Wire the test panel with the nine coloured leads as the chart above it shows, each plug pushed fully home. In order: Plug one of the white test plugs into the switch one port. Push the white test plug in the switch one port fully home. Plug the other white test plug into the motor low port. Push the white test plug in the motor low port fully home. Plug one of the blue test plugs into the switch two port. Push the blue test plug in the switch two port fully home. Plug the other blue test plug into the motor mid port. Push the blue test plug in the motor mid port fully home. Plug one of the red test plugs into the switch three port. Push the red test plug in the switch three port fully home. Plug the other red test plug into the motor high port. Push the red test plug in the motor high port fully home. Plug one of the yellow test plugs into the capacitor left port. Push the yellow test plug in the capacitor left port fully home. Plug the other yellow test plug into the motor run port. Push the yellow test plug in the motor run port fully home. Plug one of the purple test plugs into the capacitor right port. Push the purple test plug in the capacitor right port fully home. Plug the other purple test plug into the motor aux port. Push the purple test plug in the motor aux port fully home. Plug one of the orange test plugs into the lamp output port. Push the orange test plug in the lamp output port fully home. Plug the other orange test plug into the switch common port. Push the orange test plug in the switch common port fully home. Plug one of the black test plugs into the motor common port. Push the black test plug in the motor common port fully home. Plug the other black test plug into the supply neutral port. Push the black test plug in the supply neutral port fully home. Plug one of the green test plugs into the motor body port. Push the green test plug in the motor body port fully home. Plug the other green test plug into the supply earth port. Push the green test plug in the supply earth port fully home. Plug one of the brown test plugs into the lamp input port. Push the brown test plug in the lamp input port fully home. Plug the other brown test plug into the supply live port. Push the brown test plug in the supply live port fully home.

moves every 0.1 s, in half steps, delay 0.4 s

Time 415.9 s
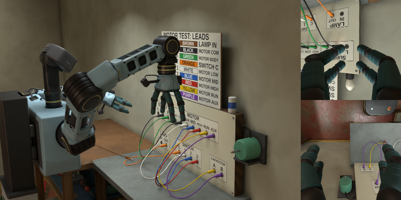C512 R513578561500600500454500589112t519434631i519566631m481566631r481434631e451551527 L469611734586549514484500599021t519519631i519481631m481481631r481519631e347597737

L470614477505562514500
L472616474504558511500
L477614470503550510500
L485602473504540508500
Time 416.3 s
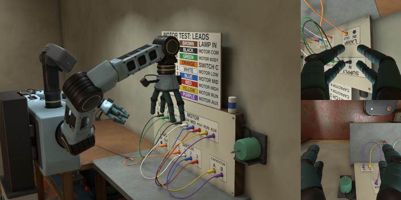C512 R513578561500600500454500589112t519434631i519566631m481566631r481434631e451551527 L464626732581557487516500599021t519519631i519481631m481481631r481519631e344596735

L495586476504530505500
L501562483503518502500
L503542490502510501500
hold
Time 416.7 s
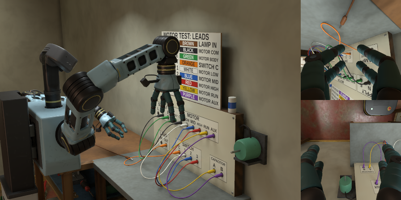C512 R513578561500600500454500589112t519434631i519566631m481566631r481434631e451551527 L460646728569563464547500589021t519519631i519481631m481481631r481519631e347598737

L500508497
hold
hold
hold
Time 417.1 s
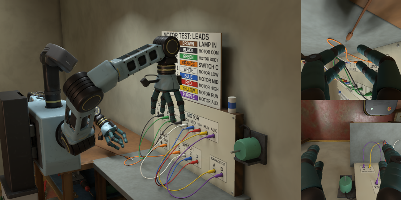C512 R513578561500600500454500589112t519434631i519566631m481566631r481434631e451551527 L460656725564564457556500583021t519519631i519481631m481481631r481519631e352601739

L505504494500506500500
L513510490500514500500
L523522483500526500500
L533532477500536500500
L534536475500536500500
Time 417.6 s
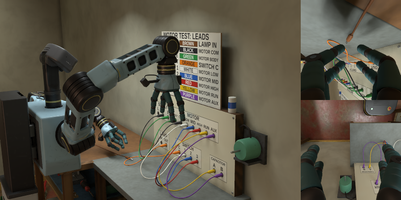C512 R513578561500600500454500589112t519434631i519566631m481566631r481434631e451551527 L460657725563564457556500583021t519519631i519481631m481481631r481519631e352601740

L528534476500530500500
L519530482500518500500
L511524486t500499500i500501500m500501500r500499500
L504518491t500496498i500506498m500506498r500494498
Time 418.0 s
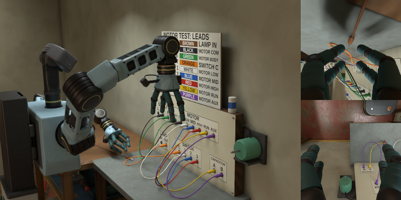C512 R513578561500600500454500589112t519434631i519566631m481566631r481434631e451551527 L464661722556564448568500573021t519519631i519481631m481481631r481519631e359603742

L502514494t500497500i500503500m500503500r500497500
Lt500497499i500505498m500505498r500495498
Lt500494498i500509497m500509497r500491497
Lt500491497i500513495m500513495r500487495
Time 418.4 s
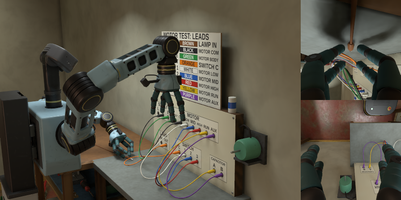C512 R513578561500600500454500589112t519434631i519566631m481566631r481434631e451551527 L468666719550564442576501565020t519518631i519482631m481482631r481518631e367607744

hold
Li500510496m500507497
Lt500493498i500511496
L497496500m500505498r500495498
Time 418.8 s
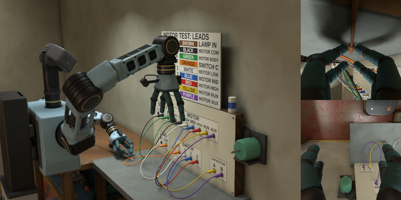C512 R512578561500600500454500589112t519434631i519566631m481566631r481434631e451551527 L468667718550564442576500565010t518514630i519488629m481489629r481511629e368608744

L497490500
L494480505
L491470508t501496499i500507498m500501500r500499500
L486462515t501499500i500503500m500498502r500503502
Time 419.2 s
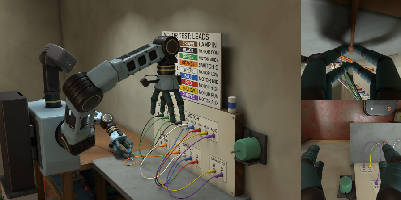C512 R513578561500600500454500589112t519434631i519566631m481566631r481434631e451551527 L468667718550564442576500565007t518512629i519489629m481494627r481506627e368608744

L482460517i500503499m500498501
L481462518500502500500t500497500i500504499m500500501r500501501
L485470516t500496499i500505498
L489480512
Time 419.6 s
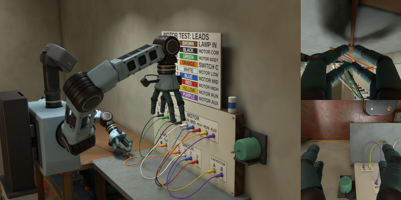C512 R513578561500600500454500589112t519434631i519566631m481566631r481434631e451551527 L467664719550564442575500566008t519513630i519489630m481493628r481507628e367607744

hold
Lm500501500r500498500
L498498499
hold
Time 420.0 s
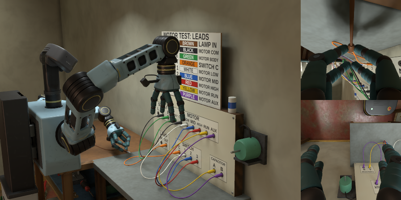C512 R513578561500600500454500589112t519434631i519566631m481566631r481434631e451551527 L465658722550564442576500565008t519513631i519488630m481492629r481508629e364605744

hold
L502496501500494500500i500506498m500501499
L506494502500486500500
L512488507500472500500
L517484511501460498500
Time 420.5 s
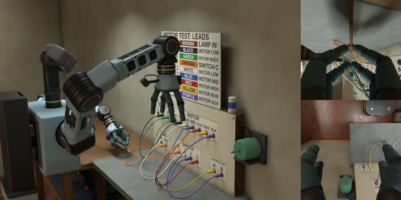C512 R513578561500600500454500589112t519434631i519566631m481566631r481434631e451551527 L464657723550564442576500565008t519513631i519488630m481493629r481507629e363605744

L523480513500450500500
L527478513500444500500
L529478515500440500500
L530478513501440498500t499495499i501507498m500502500
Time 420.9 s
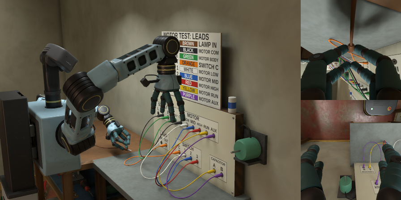C512 R513578561500600500454500589112t519434631i519566631m481566631r481434631e451551527 L466656724555564447569501572008t519513631i519488630m481493629r481507629e362604743

L534482508501440498500t499494498i501508497m500503499r500497499
L540484503500442500500t500493498i501510497m500505498r500496498
L546490495498442499500t500493497i501511495m500506497r500494497
L550494493498442499500t500492497i501513495m500507497r500493497e555508517
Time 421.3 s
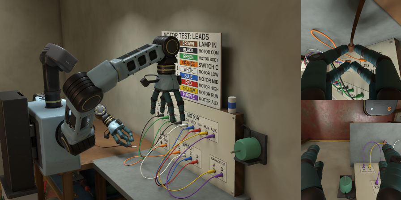C512 R513578561500600500454500589112t519434631i519566631m481566631r481434631e451551527 L471654727568565467543500590008t519513631i519488630m481493629r481507629e359603742

L554496491500442497500t500491496i501514494m500508496r500492496
L556494492501442498500i501514494
L554496491501446498500i501514494m500508496r500492496
L553496490501448498500i501514494
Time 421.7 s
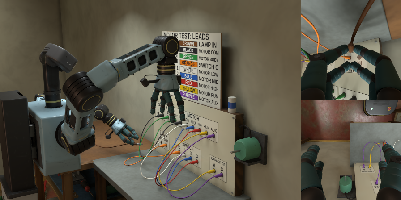C512 R513578561500600500454500589112t519434631i519566631m481566631r481434631e451551527 L478652728575566491512500599007t518512631i519489630m481494629r481506629e361603743

L548498486501456498500
L544500486501462498500
L541502486501470498500
L537504485501476498500
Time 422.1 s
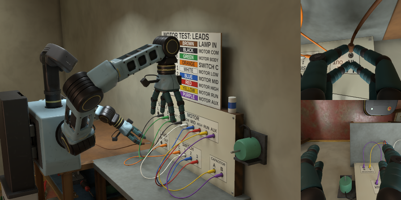C512 R513578561500600500454500589112t519434631i519566631m481566631r481434631e451551527 L487651727574565514481501598006t518511630i519489630m481494628r481506629e373605745

L527504488502482501500t500494498i501510496m500504499r500496499
L519502492502488501500t500495498i501509496m500503499r500498499
Lt500496499i500506498m500501500r500499500
L504500498500496500500r500499500
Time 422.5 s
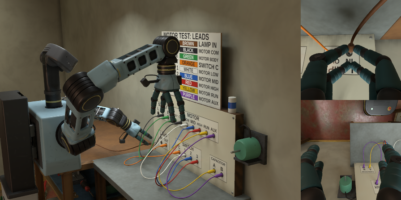C512 R513578561500600500454500589112t519434631i519566631m481566631r481434631e451551527 L495651726570565530461501592006t518511630i519489630m481494628r481506629e387609745

hold
hold
hold
L497498500
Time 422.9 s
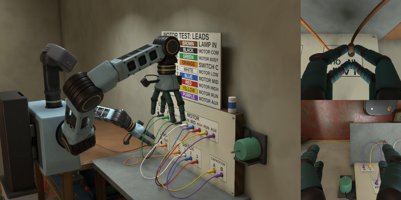C512 R513578561500600500454500589112t519434631i519566631m481566631r481434631e450551527 L498652724568565535455500589007t518512631i519489631m481494629r481507629e395611744

hold
L504496505499496502500
L511496508496494505500
L516496512
L519498512498496503500
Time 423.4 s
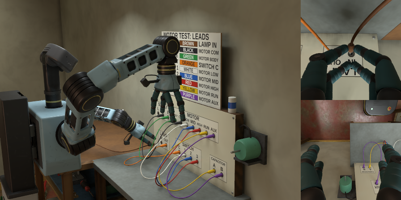C512 R513578561500600500454500589112t519434631i519566631m481566631r481434631e451551527 L498652724568565535454500589007t518512631i519488631m481493629r481507630e395611744

L519498512
L517498511501498498500
L512498507505500494500
L508498503507500488500t500497498i500505498r500499499
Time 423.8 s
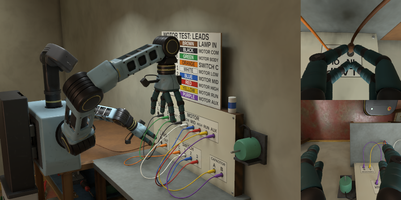C512 R513578561500600500454500589112t519434631i519566631m481566631r481434631e451551527 L500652726566566536452500588007t518512631i519488631m481493629r481507630e397610744

L502500501507500488500t500499500i500502500m500501500r500499500
Lt500501500i500499500m500499500r500501500
Lt500503500i500497500m500497500r500503500
Lt500505500i500494500m500494500r500505500
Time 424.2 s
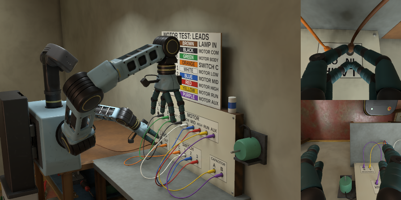C512 R513578561500600500454500589112t519434631i519566631m481566631r481434631e450551527 L503652727565566537451500587007t518512631i519488631m481493629r481507630e399611743

Lt500507500i500494500m500491501r500509501
Lt500504500m500491501r500508501
Lr500506501
Lm500496501r500504501
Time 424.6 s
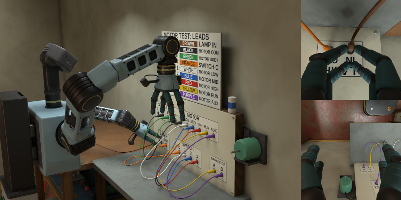C512 R513578561500600500454500589112t519434631i519566631m481566631r481434631e451551527 L504652728569561539451500587010t518513631i519487631m481492629r481508630e399612743

Li500499500
hold
L496500499503502492500
L492502497508502483500
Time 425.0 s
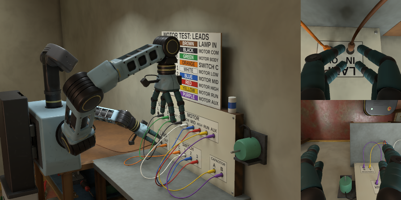C512 R513578561500600500454500589112t519434631i519566631m481566631r481434631e450551527 L504652728569561539451500587021t518519631i519482631m481483630r481517631e399612743

L486506495514504475500
L483510492516504469500
L482508491516504469500
L484504491513504473500
L489502492510504480500
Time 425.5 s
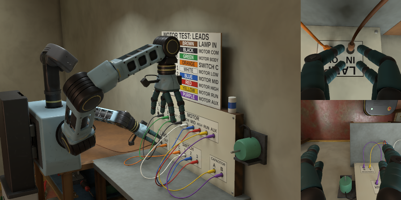C512 R513578561500600500454500589112t519434631i519566631m481566631r481434631e451551527 L504652728571558539452500587022t518519631i519481631m481481631r481519631e398612743

hold
L496500499
hold
hold
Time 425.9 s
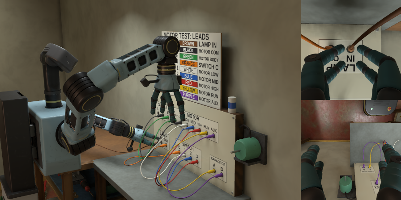C512 R513578561500600500454500589112t519434631i519566631m481566631r481434631e451551527 L501653726580542542453500589022t518519631i519481631m481481631r481519631e393616743

hold
hold
hold
L493500500505498494500t500496500i500505500m500505500r500495500
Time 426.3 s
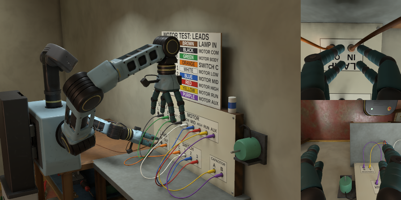C512 R513578561500600500454500589112t519434631i519566631m481566631r481434631e451551527 L501653726583537542455500589022t518519631i519481631m481481631r481519631e392617743

L488500499507498488500e496506499
L487502497508500483500t500496500i500505500m500505500r500495500e494508498
L490500497509500482500t500495500i500505500m500505500r500495500
L494502498508500483500i500505500m500505500r500495500
L497500498507500488500t500495500i500505500m500505500r500495500
L497500498506500489500t500495500i500505500m500505500r500495500
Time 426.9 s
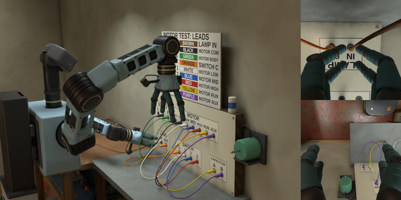C512 R513578561500600500454500589112t519434631i519566631m481566631r481434631e451551527 L500653726584533544454500589015t518516631i519485631m481485631r481515631e392618743

Lt501500500i500499500m500505500r500495500
Lt500499500i500502499m500503500
Lt500489495i500517492m500514493r500486493
Lt500480489i500531482m500527482r500473482
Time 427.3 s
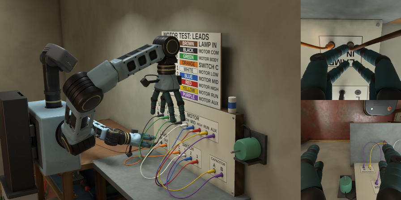C512 R513578561500600500454500589112t519434631i519566631m481566631r481434631e451551527 L499653725586524545454500589006t518511631i519489631m481490631r481510631e391620743

Lt500474483i500538472m500534472r500465472
Lt500474484i500538472m500534473
Li500537473
Lt500475485m500533474
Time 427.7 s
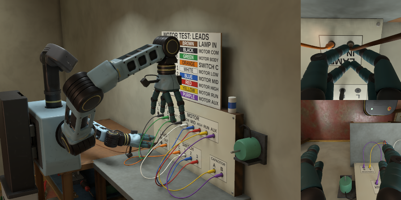C512 R513578561500600500454500589112t519434631i519566631m481566631r481434631e451551527 L499653725587522545454500589003t518509631i519490631m481494631r481506631e391620742

hold
hold
hold
L496500502501500498500
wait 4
L503498502
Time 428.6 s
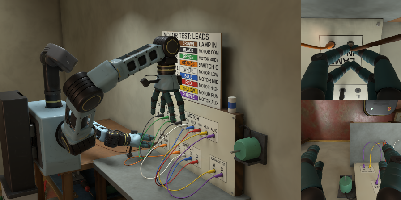C512 R513578561500600500454500589112t519434631i519566631m481566631r481434631e451551527 L499653725587521545454500589001t518508630i519491631m481495630r481505630e391620743

L508498503
L511496506
L514496505
L514498508
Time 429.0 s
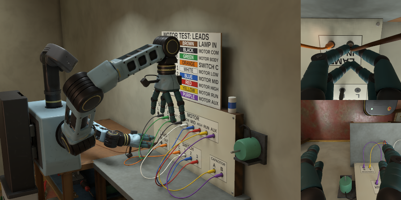C512 R513578561500600500454500589112t519434631i519566631m481566631r481434631e451551527 L499653726587521545454500589001t518508630i519491631m481495630r481505630e390620743

L516498509
L514498508
L516498509
L519498512
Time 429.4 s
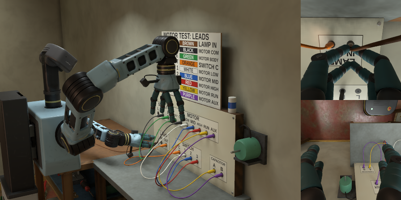C512 R512578561500600500454500589112t519434631i519566631m481566631r481434631e451551527 L500652726587521545454500589001t518508630i519491631m481495630r481505630e391621742

L520498513
L522498514
L523500513
L519500512
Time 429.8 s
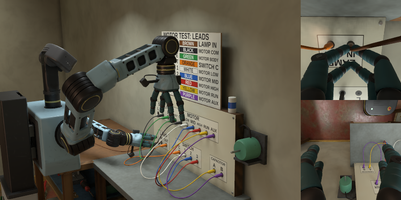C512 R512578561500600500454500589112t519434631i519566631m481566631r481434631e451551527 L502653726587521545454500589001t518508630i519491631m481495630r481505630e392621742

L517500511
hold
L516500509m500533475r500467474
L508500506t500483491i500528483m500524484r500476483
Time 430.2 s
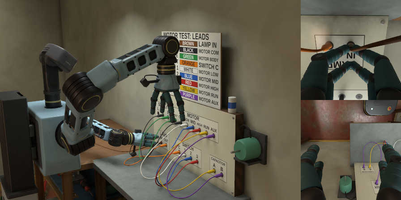C512 R512578561500600500454500589112t519434631i519566631m481566631r481434631e451551527 L504652728587522545454500589001t518508630i519491631m481495630r481505630e393621742

L500500503t500498498i500508495m500503496r500496496
L497500500t500509501i500492500m500488501r500512501
L497500500t500511501i500489500m500486501r500514501
Lt500511501i500489501m500488502
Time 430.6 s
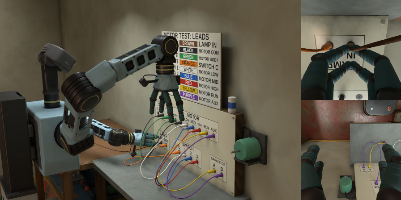C512 R512577561500600500454500589112t519434631i519566631m481566631r481434631e451551527 L504652728587522545454500589001t519508630i519491631m481495630r481505630e394621742

Lt500505501i500493501
Lt500501500i500498500
L496498499t500499500r500501500
Li500501500
